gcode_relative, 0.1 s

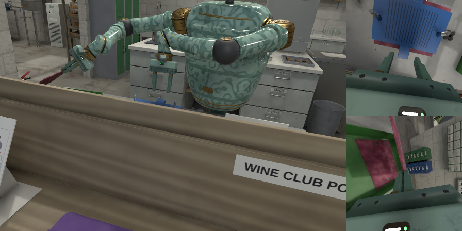R 551 -530 178, 58 -58 -57, 27 -53 80, 3. L 356 -116 150, 16 7 -98, 36 -93 -1, 55. Base. Camera 1197 553 527, -74 -52 -42, -60 80 7

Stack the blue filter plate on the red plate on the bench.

T1 G91 G1 X0.5 Y-0.5 Z-0.7 A0.0 B0.0 C0.0 S0.0
T2 G91 G1 X0.4 Y-0.4 Z-1.4
